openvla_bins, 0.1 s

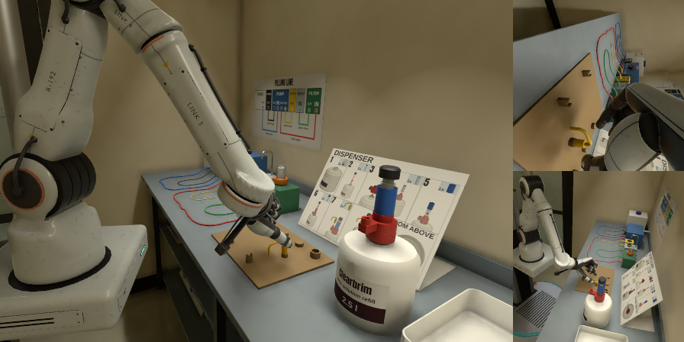R 55 173 744, 60 61 52, -50 -23 84, 34, tips 22 29 176, 21 105 178, 9 62 106, -14 57 94, -30 55 85. Base. Camera 1182, 2 -97 -24

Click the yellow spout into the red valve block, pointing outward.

130 130 129 128 129 128 52 128 128 128 128 127 128 128 128 128 128 128 128 128 128 128 128 128 128
